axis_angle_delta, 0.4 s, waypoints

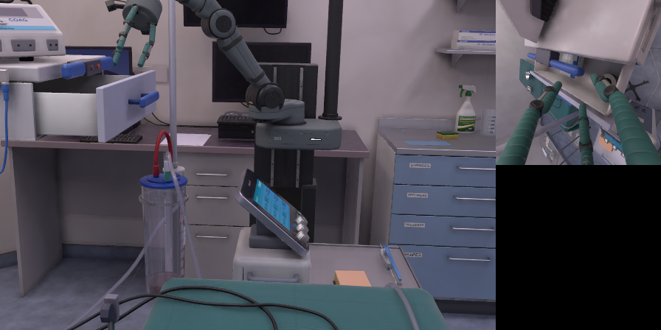R 585 -431 642, 70 -11 -71, -47 -81 -34, 70. Base. Camera 2117 -11 728, -97 -6 -24, -6 100 2

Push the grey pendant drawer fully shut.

position: -3.3 4.8 2.0; rotation: -0.94 0.32 0.15 7.8; gripper: 4.9
